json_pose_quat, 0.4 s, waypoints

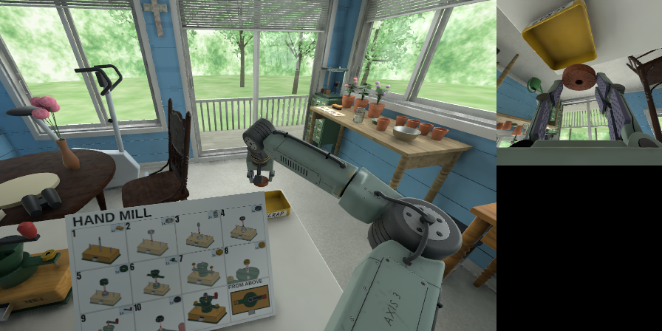R 860 34 151, 51 -1 -86, 3 100 0, 57. Base. Camera 246 10 551, 86 10 -50, 12 -99 0
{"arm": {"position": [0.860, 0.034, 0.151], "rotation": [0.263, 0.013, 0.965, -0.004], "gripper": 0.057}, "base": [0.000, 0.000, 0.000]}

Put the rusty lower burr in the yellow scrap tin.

{"arm": {"position": [0.859, -0.004, 0.085], "rotation": [0.260, -0.122, 0.957, 0.033], "gripper": 0.047}}
